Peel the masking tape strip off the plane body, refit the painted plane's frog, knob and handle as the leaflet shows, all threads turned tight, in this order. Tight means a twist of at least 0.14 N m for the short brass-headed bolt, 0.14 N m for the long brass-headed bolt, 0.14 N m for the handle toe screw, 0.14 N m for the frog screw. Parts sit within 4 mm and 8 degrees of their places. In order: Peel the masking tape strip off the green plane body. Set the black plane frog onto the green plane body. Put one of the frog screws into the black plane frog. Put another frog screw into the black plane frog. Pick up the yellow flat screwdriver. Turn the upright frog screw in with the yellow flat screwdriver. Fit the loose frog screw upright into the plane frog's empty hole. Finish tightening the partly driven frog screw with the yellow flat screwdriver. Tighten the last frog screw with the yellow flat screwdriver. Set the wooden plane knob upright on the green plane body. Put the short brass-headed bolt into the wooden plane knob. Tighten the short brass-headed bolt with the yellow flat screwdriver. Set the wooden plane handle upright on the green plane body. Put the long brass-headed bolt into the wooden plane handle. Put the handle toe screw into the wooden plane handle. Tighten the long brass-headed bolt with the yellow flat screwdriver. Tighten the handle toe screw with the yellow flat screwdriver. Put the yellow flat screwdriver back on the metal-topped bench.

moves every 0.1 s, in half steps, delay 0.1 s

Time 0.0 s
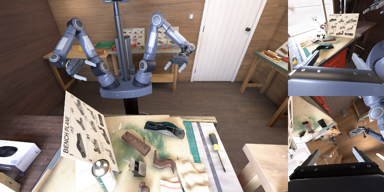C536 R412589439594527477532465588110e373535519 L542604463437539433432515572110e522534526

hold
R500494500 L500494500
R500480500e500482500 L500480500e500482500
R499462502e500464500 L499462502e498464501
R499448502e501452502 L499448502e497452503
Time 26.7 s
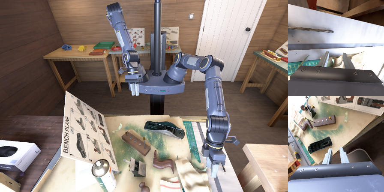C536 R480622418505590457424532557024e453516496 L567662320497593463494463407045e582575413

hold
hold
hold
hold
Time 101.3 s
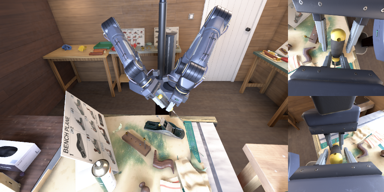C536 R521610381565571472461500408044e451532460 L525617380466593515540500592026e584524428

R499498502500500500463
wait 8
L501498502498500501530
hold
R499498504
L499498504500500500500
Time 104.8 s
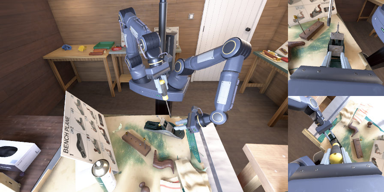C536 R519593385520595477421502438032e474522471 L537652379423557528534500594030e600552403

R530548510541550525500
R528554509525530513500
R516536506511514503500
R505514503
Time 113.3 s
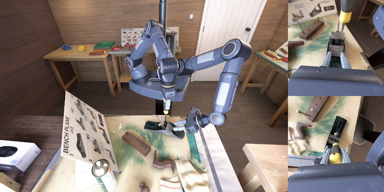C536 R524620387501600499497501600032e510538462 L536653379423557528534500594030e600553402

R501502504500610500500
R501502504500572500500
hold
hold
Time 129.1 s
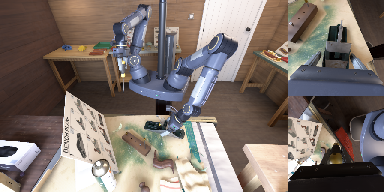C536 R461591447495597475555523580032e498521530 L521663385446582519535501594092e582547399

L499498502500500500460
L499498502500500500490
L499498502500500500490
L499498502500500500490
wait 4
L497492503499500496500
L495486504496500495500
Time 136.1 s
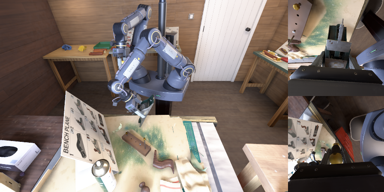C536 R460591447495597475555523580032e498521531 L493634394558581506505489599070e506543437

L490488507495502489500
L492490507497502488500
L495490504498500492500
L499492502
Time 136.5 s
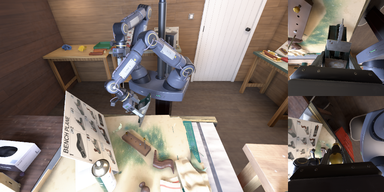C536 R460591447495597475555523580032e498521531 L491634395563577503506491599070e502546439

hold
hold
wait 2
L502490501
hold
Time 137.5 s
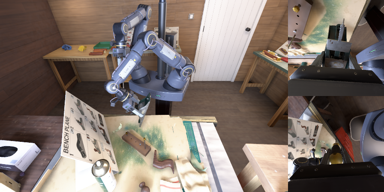C536 R460591447495597475555523580032e498521531 L491634395563577503506492599070e502546439

Le509496483
Le521492467
Le524492462
Le523496464
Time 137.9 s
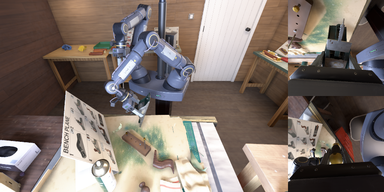C536 R460591447495597475555523580032e498521531 L491634395564577502506492600070e504546436

L501490502499502498500e518498470
L497492505498504494500
L495492506497508490500
L493492506495510489500
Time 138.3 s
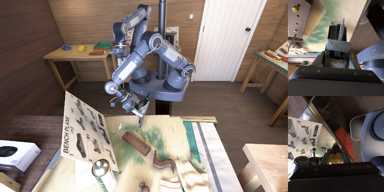C536 R460591447495597475555523580032e498521531 L491634395566575501507493599070e507545430

L495492506495510489500
L493492506495510489500
L495492506494510487500
L495492506492510488500
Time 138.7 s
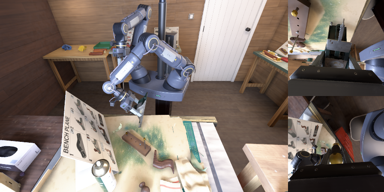C536 R460591447495597475555523580032e498521531 L489634396571570493514495599070e503547433

L495492506493508490500
L493492506495508489500e486512508
L495492504495508489500e490512501
hold
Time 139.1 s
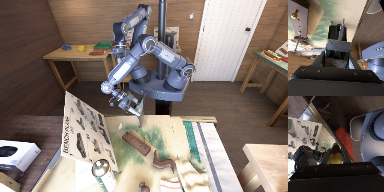C536 R460591447495597475555523580032e498521531 L488634397575565486520498598070e500550436

L501494504499502496500
hold
hold
hold
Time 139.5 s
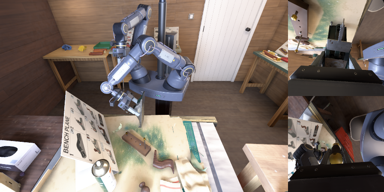C536 R460591447495597475555523580032e498521531 L488634397576563484522499598070e500551436

L521492494503502512500
L542490486507506525500
L555488482512508532500
L552492485512508534500
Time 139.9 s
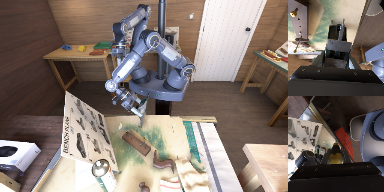C536 R460591447495597475555523580032e498521531 L493634395566573484525498597070e505544435

L544498487510506535500
L540502486510506533500
L536504489510508533500
L536506489510508535500
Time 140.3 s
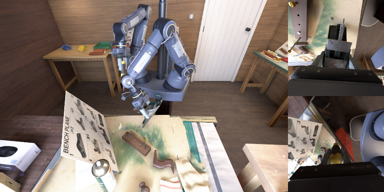C536 R460591447495597475555523580032e498521531 L503636392545588487531498595070e523532431

L536506489510506535500
L535508490510504533500
L531512491512502532500
L529516491512500534500
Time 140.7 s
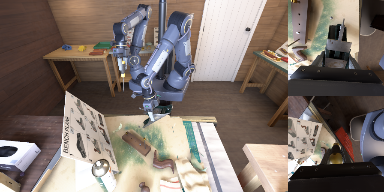C536 R460591447495597475555523580032e498521531 L510640389520598493535500594070e540526426

L526516490512498534500
L527516492512498534500
L525516493514500533500
L525518493514500533500
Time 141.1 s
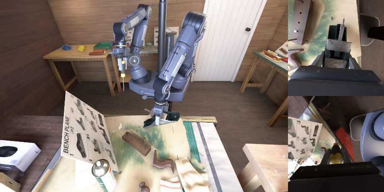C536 R460591447495597475555523580032e498521531 L515646387494600502535500594070e554526420

L519518492512500532500
L515520495510500528500e571536458
L512520499510500526500e569542459
L512520499510498528500e570548461
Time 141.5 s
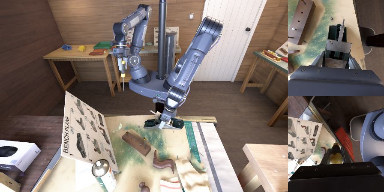C536 R461591447495597475555523580032e498521531 L519652386473596510536500593070e569532411

L510516497510498528500e565548466
L510516497510500526500e559552468
L508512500508500521500e549546475
L505508503507500517500e537536483
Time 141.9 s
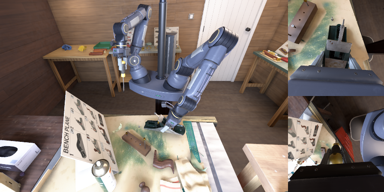C536 R461591447495597475555523580032e498521531 L521658385455588516535501594070e583542404

L503504503506500513500e527532486
L501504502505500511500
L501500504502498508500
L501494502502498506500
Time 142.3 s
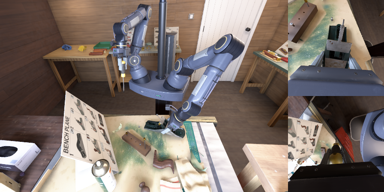C536 R461591447495597475555523580032e498521531 L522661385448583519535500594070e590548400

L501490504501500504500
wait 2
L501490502501500502500
hold
L501492502
L501494502
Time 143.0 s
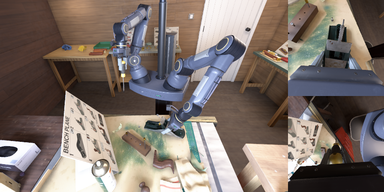C536 R461591447495597475555523580032e498521531 L522661385446582519535500594070e591550400

L501496502501500502500
L501496502
L501496502
L501496502
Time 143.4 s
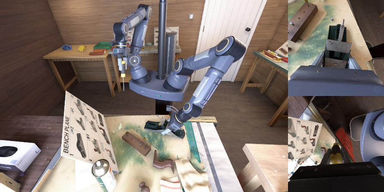C536 R461591447495597475555523580032e498521531 L522662385446582520535500594070e592551399

L501496502
L501490502
hold
hold
hold
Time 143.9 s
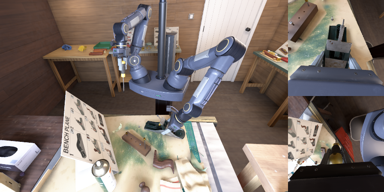C536 R461591447495597475555523580032e498521531 L522662385446582520535500594070e592551399

hold
hold
L501490502501500502514
L499498502500500500500
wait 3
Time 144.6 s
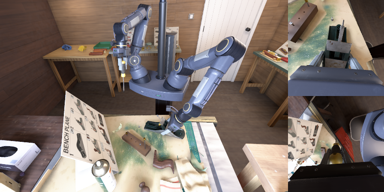C536 R461591447495597475555523580032e498521531 L522662385446582520535500594084e591551399

hold
L501500504
hold
hold
hold
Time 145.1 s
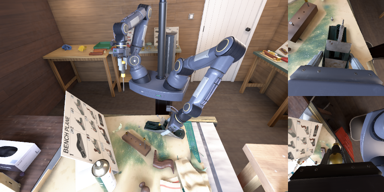C536 R461591447495597475555523580032e498520530 L522662385446582520535500594084e591551399

hold
L499498502
L497498503
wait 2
L501496502
L501484502
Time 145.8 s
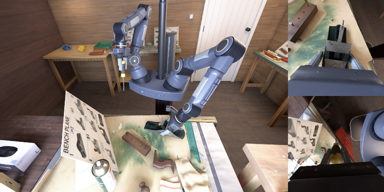C536 R461591447495597475555523580032e498521530 L521662385446582520535500594084e591551399

L499472502500500500496
L499464502498502501500
L499464502500504500500
L499466504500510500500
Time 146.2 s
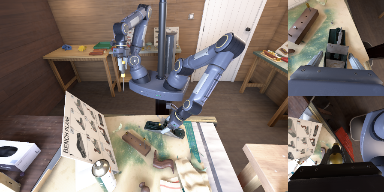C536 R461591447495597475555523580032e498521530 L521657385446582520535501594084e591548402

L499470504500512500500
L499480504500510500500
hold
hold
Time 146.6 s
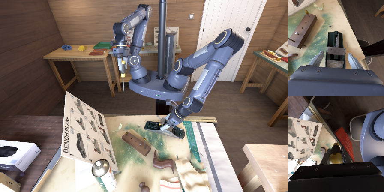C536 R461591447495597475555523580032e498521530 L521652385448582524542500591080e590544404

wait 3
L501498502500500500496
hold
L501498502500500500496
L499500502500500500496
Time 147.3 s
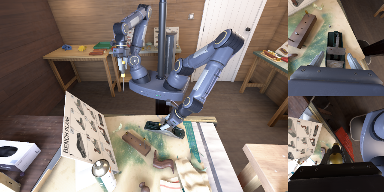C536 R461591447495597475555523580032e498521530 L521652385448582524542500591076e590544404

hold
hold
L501498502
L501498502498500501496
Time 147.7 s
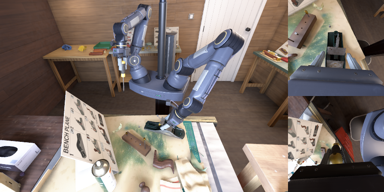C536 R461591447495597475555523580032e498521530 L521653385448582524542500591072e590544404

hold
L499498502500500500496
hold
L501498502499500498496
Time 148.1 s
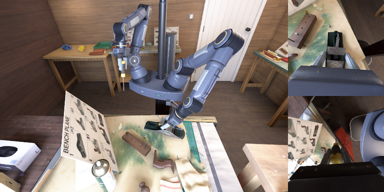C536 R461591447495597475555523580032e498521530 L521652385447582524542500591064e590544404

hold
L499498502500500500496
hold
L499498502500500500496
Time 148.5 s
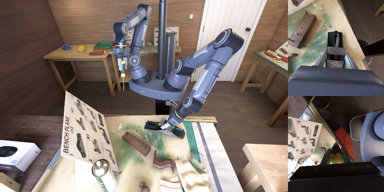C536 R461591447495597475555523580032e498521530 L521652385448582524542500591059e590544404

hold
L499498502500500500496
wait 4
L501498502500496500500
L500498500500492500500
L500498500500488500500
L502498499500490500500
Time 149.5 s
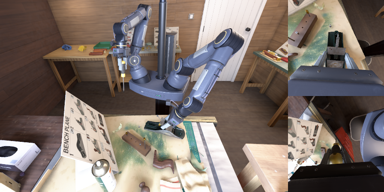C536 R461591447495597475555523580032e498521530 L521652385447582523539500592059e590544404

L500498500500494500500
L501498502
hold
hold
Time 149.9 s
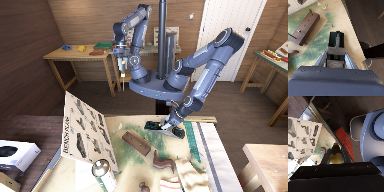C536 R461591447495597475555523580032e498521530 L521652385446582520535500594059e591543405

L501498502500500500517
hold
hold
hold
hold
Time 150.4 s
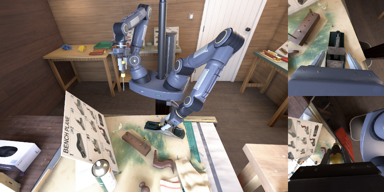C536 R461591447495597475555523580032e498521530 L522652385446582520535500594076e591543405

hold
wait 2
L502476501
L506452500
L508428500498500499500
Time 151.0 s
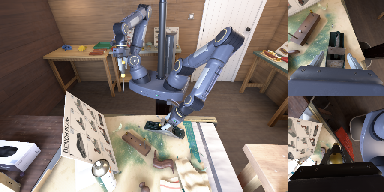C536 R461591447495597475555523580032e498521530 L522649384446582520535500594076e591542406

L502418501496500493500
L475418507491500478500
L444432515487500462460e440450543
L419456522481500451460e422468517
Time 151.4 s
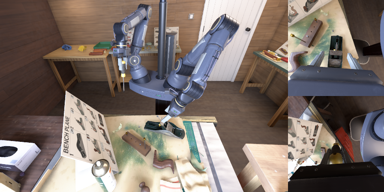C536 R461591447495597475555523580032e498521530 L520634385455588516535500594076e588532417

L413478522481500449460
L407496523480500447500
L405508524478498446460
L405528524476498449460
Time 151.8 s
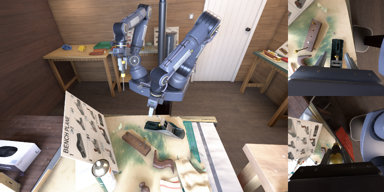C536 R461591447495597475555523580032e498521530 L502630388490599505535499594050e568527417

L411550522478500454460
L423570521486500467470
L435582519493500483500
L458580512
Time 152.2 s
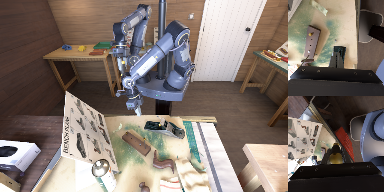C536 R460591447495597475555523580032e498521530 L484642392519598493534500594000e535535415

L478572509e458542483
L491560505
L499550502
L502530499
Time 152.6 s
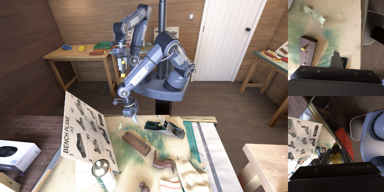C536 R460591447495597475555523580032e498521531 L479656393520598493535500594000e524544412

L502512501
hold
hold
hold
hold
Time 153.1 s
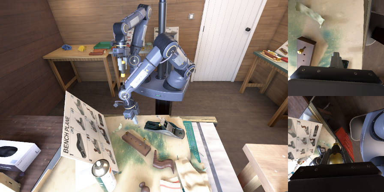C536 R460591447495597475555523580032e498521531 L479659393519598493535500594000e522546411

L500504500
L502512499
L502516499
L502516501
L502514499
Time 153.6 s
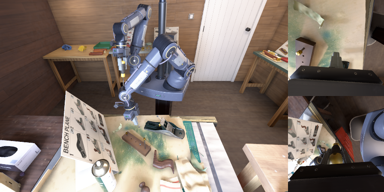C536 R460591447495597475555523580032e498521530 L479661393519598493535500594000e521548411

L504514499
L506508498
L508502500
L508496500
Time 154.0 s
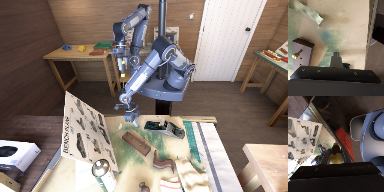C536 R460591447495597475555523580032e498521531 L480664393519598493535500594000e520549410

L508494500
L508494498
L508494498
L510496497
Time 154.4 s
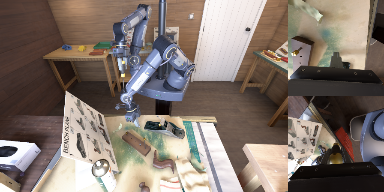C536 R460591447495597475555523580032e498521531 L481663392519598493535500594000e521548410

L510496499
L510494499
L508490500499500498524
L506486498499500496500
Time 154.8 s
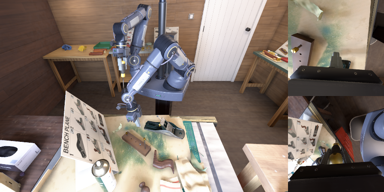C536 R460591447495597475555523580032e498521531 L483662392519598493535500594000e523547410

L504482499496500493500
L508486498491500478500
L512492499485500463500e443526525
L514498498483500455500
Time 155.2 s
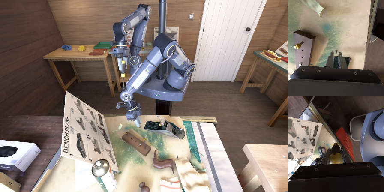C536 R460591447495597475555523580032e498521530 L484660391526596490535500594022e521547412

L513496496483500457500
L510496497488500472500
hold
hold
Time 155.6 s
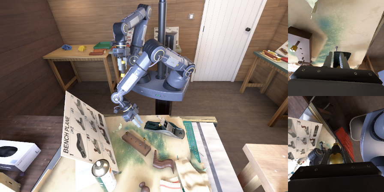C536 R460591447495597475555523580032e498520530 L486659390552583481535500594024e508554418

L502500501500500500500
hold
hold
hold
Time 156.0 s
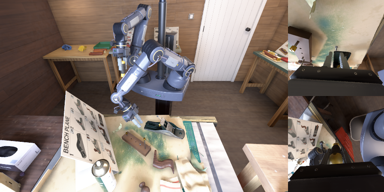C536 R460591447495597475555523580032e498520530 L487659390552583480535500594024e508554418

hold
L502500499
L504500499
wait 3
L491500505506500515476
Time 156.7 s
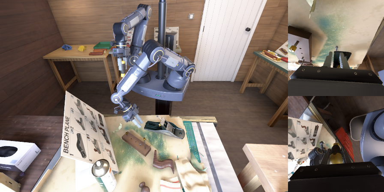C536 R460591447495597475555523580032e498520530 L487659390552583480535500594024e508554418

L480502510510500528500
L476502511514500533500
L476504511514500533500
L481506508510500528500
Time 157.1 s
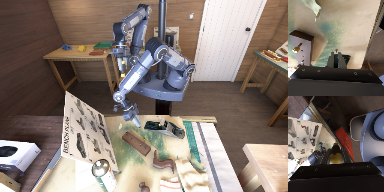C536 R460591447495597475555523580032e498520530 L483660391539591486535500594004e513550415

L487510506506500521500
L495516504503500512500
L501518502
L506512500
